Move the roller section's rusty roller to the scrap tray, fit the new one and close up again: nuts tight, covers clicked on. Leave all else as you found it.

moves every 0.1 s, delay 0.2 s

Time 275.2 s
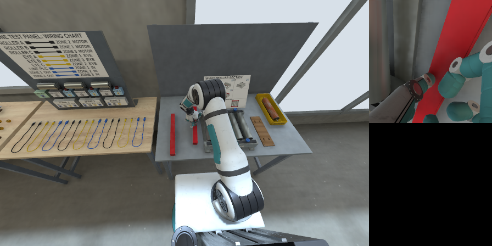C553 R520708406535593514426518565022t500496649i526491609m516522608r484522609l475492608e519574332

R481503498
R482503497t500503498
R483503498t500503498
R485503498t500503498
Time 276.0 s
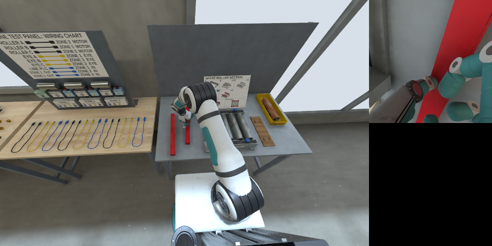C553 R506708405535593514426518565021t500501646i526491609m516522608r484522609l475492608e512577331

R499502498
Rt500499500
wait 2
R503501498t500501500
R505501498t500500501
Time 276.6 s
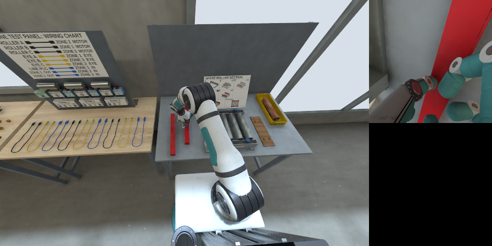C553 R505708405535593514426518565021t500501645i526491609m516522608r484522609l475492608e512577331

R507501499t500501500
R508501499t500497502
R508502499
R507502499t500495503
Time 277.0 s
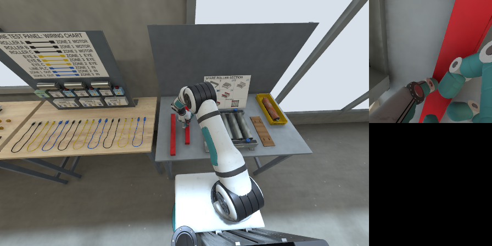C553 R507709405534593514426517565023t500504644i526491609m516522608r484522609l475492608e513576331

R507503499t500495503
R508504499t500494503
R507504498t500495503
R506504497
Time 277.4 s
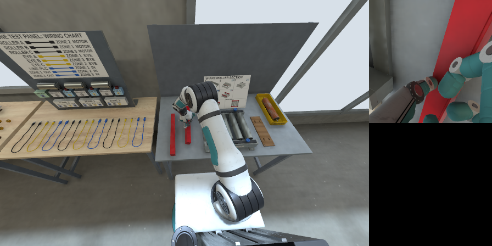C553 R509709405534593514426517565020t500501646i526491609m516522608r484522609l475492608e514576332

R506504498
R507505498t500502499i501500501
R508506499t500503498
R508507499
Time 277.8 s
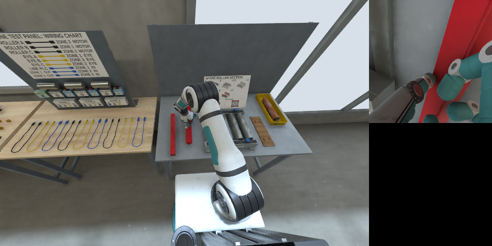C553 R511710405534593514426518565022t500497649i524491606m516522608r484522609l475492608e515576332

R507508499
R506510499i503502505
R506511499i504502506
R505511499i505504507
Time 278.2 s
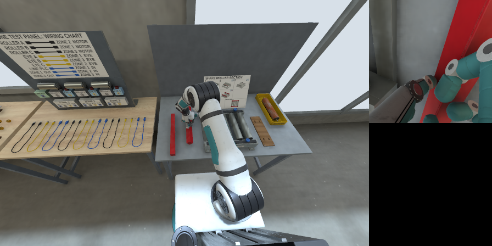C553 R513710405534593513426518564020t500500647i523489604m516522608r484522609l475492608e516577333

R506510498i506505506
R506508498i507506507
R506506499i508507507
R507498500i502502502
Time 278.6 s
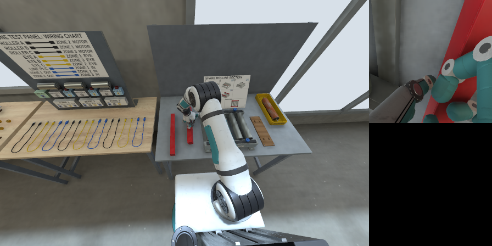C553 R515713405533593512425518564020t500500647i525491608m516522608r484522609l475492608e517578334

R507493499
R506489498i500500501
R503483499i499499499
R501481499500499500500
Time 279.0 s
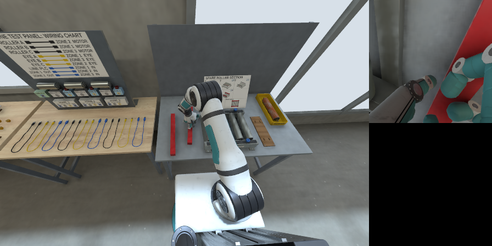C553 R518711404534593514426518565020t500500647i527493610m516522608r484522609l475492608e518575332

R498484500498493502500
R496487500496488505500i499499499
R496489500494485507500
R495490500494484507500
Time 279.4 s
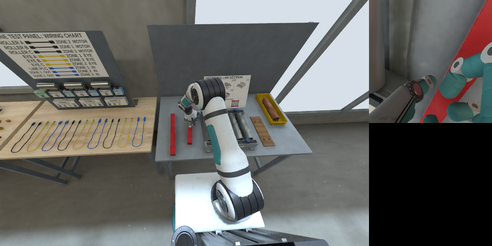C553 R517704405530594514420517557020t500500647i526492609m516522608r484522609l475492608e520570330

R495491500494484507500
R495492500494485506500
R495493500494485506500
R495494500494484507500
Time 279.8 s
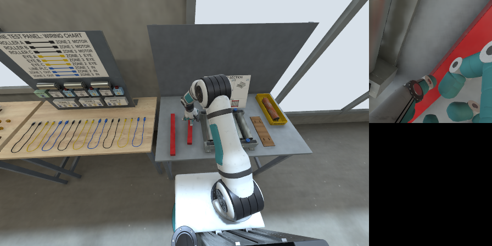C553 R514701405518598511407513536020t500500647i526491608m516522608r484522609l475492608e523567329

R495495500494484507500
R495496500494484507500
R495497500494484507500
R495498500495486507500
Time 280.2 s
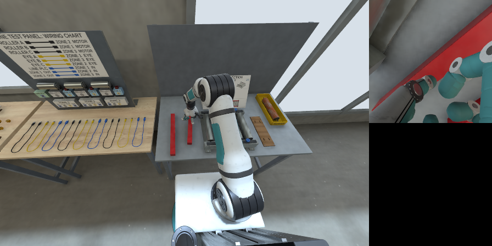C553 R511699405507600505401506512020t500500647i526491608m516522608r484522609l475492608e525567329

R498499499497491504500
hold
hold
hold
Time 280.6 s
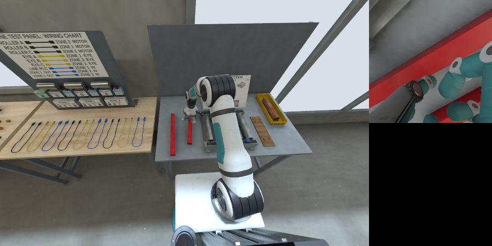C553 R509699405500600500400500498020t500500647i526491608m516522608r484522609l475492608e526568330

Rt500496502i501500505m500501504r499500503l498499505
Rt500474509i516495524m505508522r494507521l484494525
Rt500442509i549484535m519527537r480527537l453484536
Rt500430501i572477521m529540533r471540533l424475518
Rt500443493i567478498m530541515r470542515l437480501
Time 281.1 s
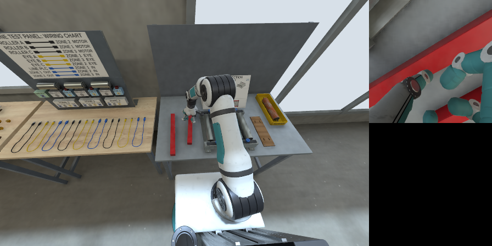C553 R509699405500600500400500498053t500472656i543486634m522531631r477531631l458486634e526568330

Rt500465491m519526502l461488488
Rt500483494i516495490m509512498l485495491
Ri507498494r497504499l493498495
Rl494498495
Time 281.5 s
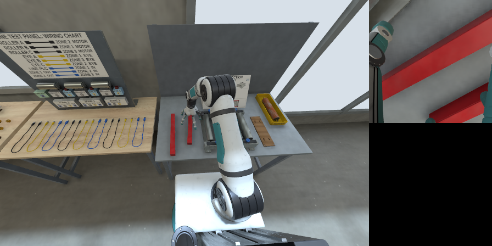C553 R509699405500600500400500498157t500415649i608465634m551570647r449570647l394466635e526568330

Rt500506500m497495501r504495501
Rt500526506m489485505r511485505l498499498
Rt500527506m489485505r511485505
Rt500524504m489485504r511485504
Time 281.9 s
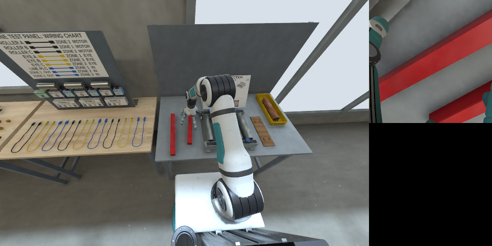C553 R509699405500600500400500498155t500415648i612464630m550569647r450569647l387463629e526568330

Rt500513500m489484502r511484502
Rt500508499m490486501r511485501
Rt500507498m492489500r509488500
Rt500509497m494492499r506491499
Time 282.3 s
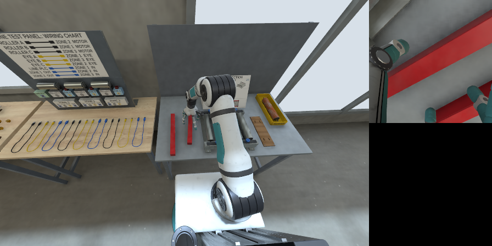C553 R509699405500600500400500498099t500445653i612464629m535547652r465547652l387463629e526568330

Rt500511496m495494498r505494498
Rt500511496m496495498r504495498
Rt500507497m497495498r503496498
Rm497495497r503496497
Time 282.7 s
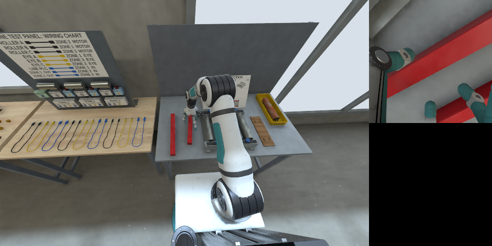C553 R509699405500600500400500498077t500456649i612464629m528539651r472539651l387463629e526568330

Rm497496497r503496497
R500505499500501500500m497496497r503496497
R499517499500504500500
R499525499499505500500
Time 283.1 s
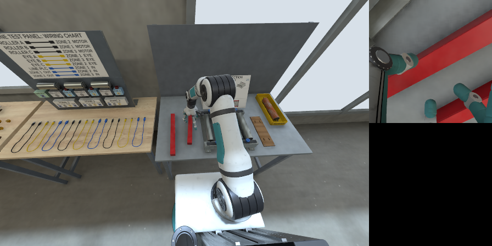C553 R509699405500600500400500498065t500461647i612464629m524533648r476533648l387463629e526568330

R500525499500504500500
R501520499
R501515499
R501510499500500500500
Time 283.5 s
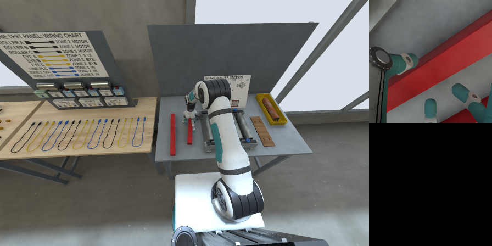C553 R509710405500600500400500504062t500461647i612464629m523531646r477531646l387463629e525575334

R501504499
hold
hold
Rt500502500m499499500r500499500
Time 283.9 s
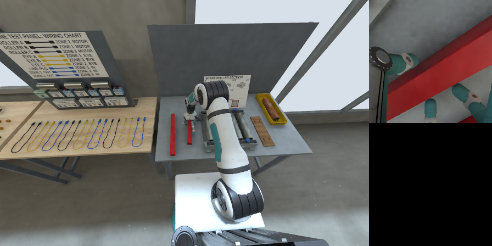C553 R508713405501600500400501504062t500461647i612464629m523531646r477531646l387463629e525577335

Rt500505500m497496500r503496500
Rt500509500m495494500r505494500
Rt500510500m494492500r506492500
Rt500511500m493491500r506491500
Rt500505500m494492500r506492500
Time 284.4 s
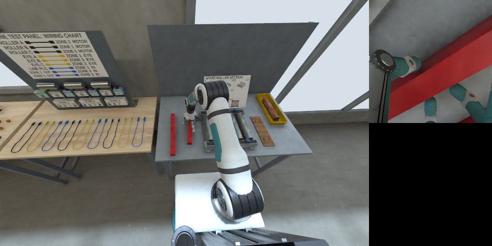C553 R509713405501600500400501504047t500470647i612464629m519526647r481526646l387463629e525577335

Rt500499500m500499500r501499500
Rt500513493i498501502m495492495r505492495l502501502
Rt500525486i494502505m489484489r511485490l506502505
Rt500532480m484478485r515478485
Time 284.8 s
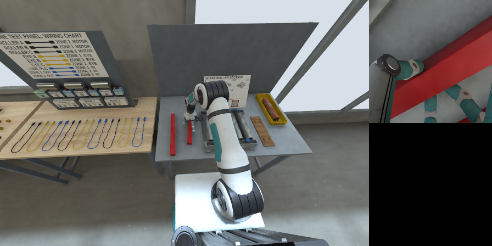C553 R508713405501600500400501504039t500472647i612464629m516522647r484522647l387463629e525577335

Ri494502505m486478485l506502505
Ri494502505l506502505
Ri494502505m487477485l506502505
Ri494502504r513477485l506502504
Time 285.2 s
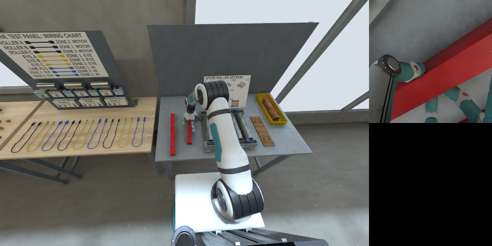C553 R509713405501600500400501504035t500475646i606466635m514522646r486522646l394465635e525577335

Ri494502504l506502504
R501496499i494502504m488477485r512477485l506502504
R501486499i494502504r512477486l507502504
R501473499
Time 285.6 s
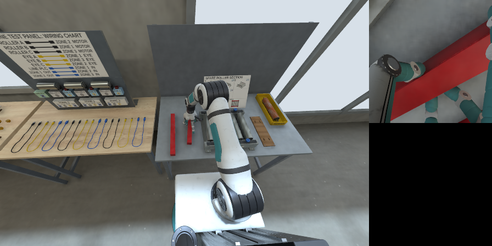C553 R509713405501600500400501504035t500475646i598468641m514522646r486522646l402468641e525577335

R501457499
R503447500i499500500m489476486l504501502
R512446503500503500500
R524453507500508500500
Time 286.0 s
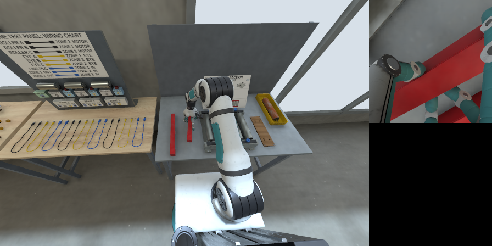C553 R509700405501600500400501504035t500475646i594470644m514522645r486522646l407470643e526571332

R535467511500518501500i498501501r511477486l502501501
R542482513500527501500
R546493514500531500500
R547497515500531500500
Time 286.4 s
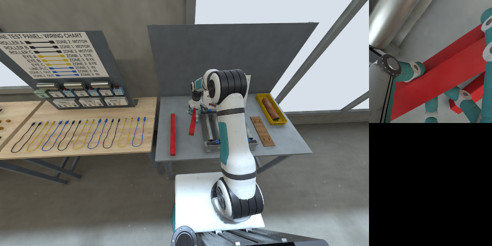C553 R522682410500600500404500529035t500475646i592470644m514521646r486522645l410471645e534561327

R546498514500531500500i498500501r510476486
R546498514500531500500
R547498514500531499500
R547498514500531499500
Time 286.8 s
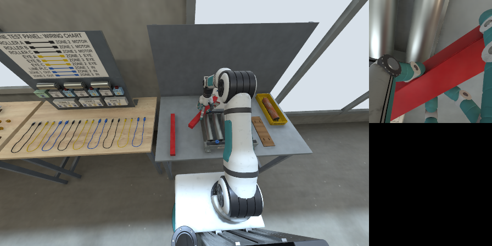C553 R539682415500600500423500564035t500475646i591471645m514521646r486521645l411471645e540564329

R546498514500531500500m490476486
R546498514500531500500
R545498514501531500500
R543499513501528500500
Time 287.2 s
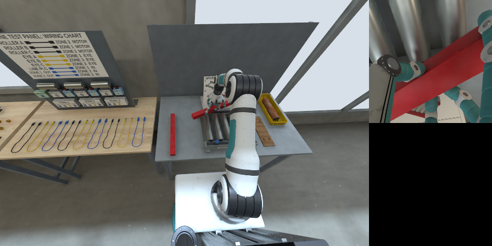C553 R561682423500600499465501594035t500475646i590471645m514521646r486521645l411471645e551571333

R537501511500518500500
R530504509500508499500m490475485r509475485
R520507506
R510509502
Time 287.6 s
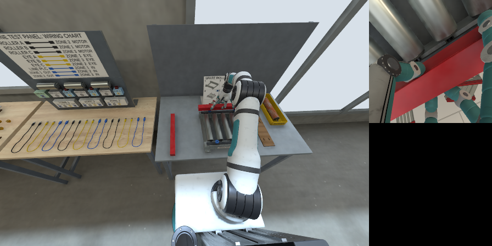C553 R576683428500600499493501600035t500475646i590470645m514521646r486521645l411471645e558579337

R504506500
hold
Rm491475486r509475486
hold
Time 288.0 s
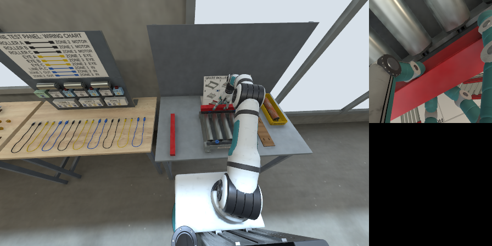C553 R579686429500600500494500600035t500475646i590470645m514521646r486521645l411471645e560582338

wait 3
R499499499
hold
hold
R500498498m492475486r508475486
hold
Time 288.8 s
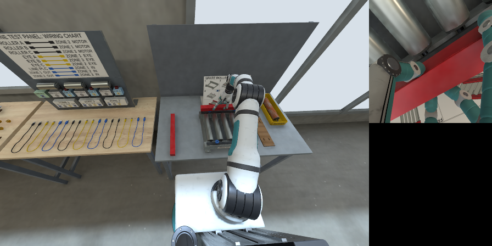C553 R579686429501600500493500600035t500475646i590470645m514521646r486521645l411471645e559582338

R500501498
R501508498500501501500
R501512498
R500512499
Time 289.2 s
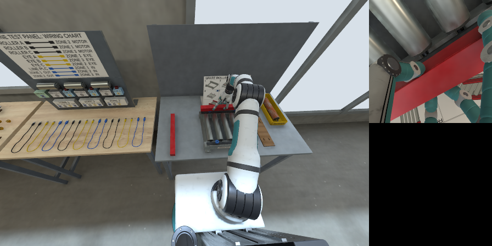C553 R579686429500600500493500600035t500475646i590470645m515521646r486521645l411471645e559582338

R500510499
R500510499
R500510499m493475486r507475486
R500509499
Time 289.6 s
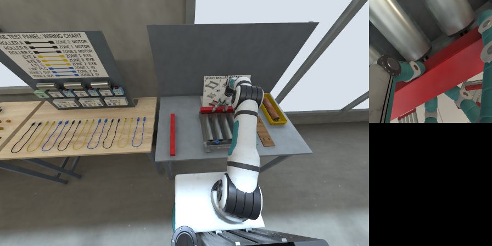C553 R579692429500600500494500600035t500475646i590470645m515521646r486521645l411471645e560585339

R500508499
R500508499
R500509499
R500512499
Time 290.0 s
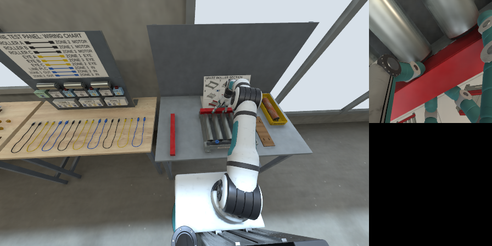C553 R579696429500600500494500600035t500475646i590470645m515521646r486521645l411471645e560587340

R500514498
R500513498500500500500m485479486r514480486
R500510498
R500505498
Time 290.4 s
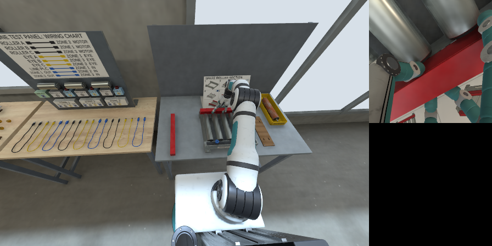C553 R579696430500600500494500600034t500475646i590470645m515521645r486521645l411471645e560589341

R500501498
R500498498
R500497498
hold
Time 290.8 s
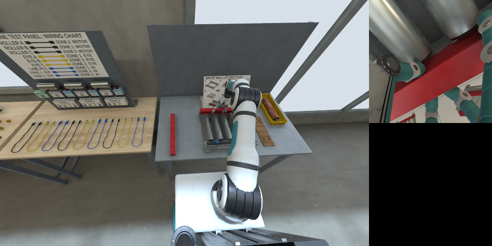C553 R579696429500600500494500600034t500475645i590470645m514521645r487521645l411471645e560587340

R501497499
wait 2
Rt500516492m493488494r507488494
Rt500499500m500499500r500499500
Rm500501500r500501500
hold
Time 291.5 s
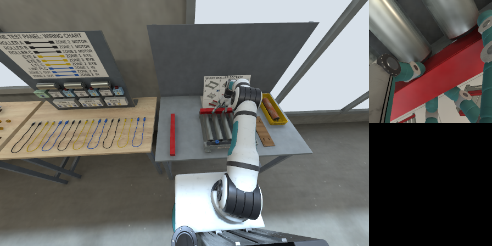C553 R579696429500600500494500600036t500474646i590470645m514522646r486522645l411471645e560587339

Rt500500499m500500499r500500499
R500497499500501500500m500500499r499500499
R499487499t500496500i501500499m503503500r496503500l498499499
R496476497500499500500t500492500i512496493m506506500r493506500l488496493
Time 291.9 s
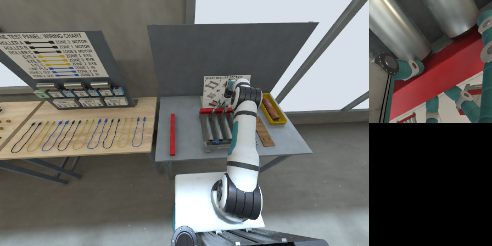C553 R579695429500600500495500600040t500472646i590470645m515524646r486524645l411471645e560587340

R479476489500495500500t500493501i516495490m505505501r494505501l484495490
R460484481500491500500i516495489l485495490
R447491477500484500500i511497491l488496491
R443496475500477500500i508498493m501500500l492497493
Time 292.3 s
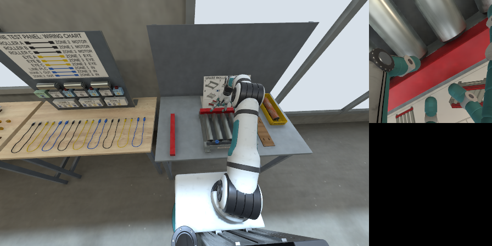C553 R573688426500600500490500600054t500465646i602467638m520529646r480529646l399467638e558580337

R443499474500473500500m501500500l495498495
R444499474500473500500i503499497l497499497
R444499474500473500500
R443499475499473501500
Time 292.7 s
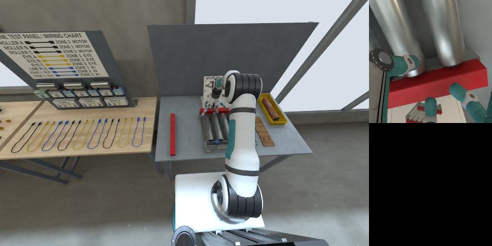C553 R550686416500600501458500591055t500464646i611464630m521529646r479529646l389464630e547568332

R443499475499473501500
R444499475500473500500
R444499474500473500500
R444499474500474501500
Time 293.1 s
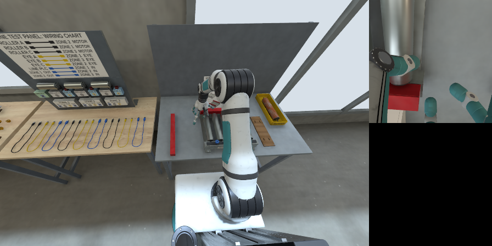C553 R522686404500600500422500563055t500464646i612464629m521529646r479529646l388463629e533559325

R444499474499474501500
R444499475500473500500
R445499476500473500500
R447500475500475501500
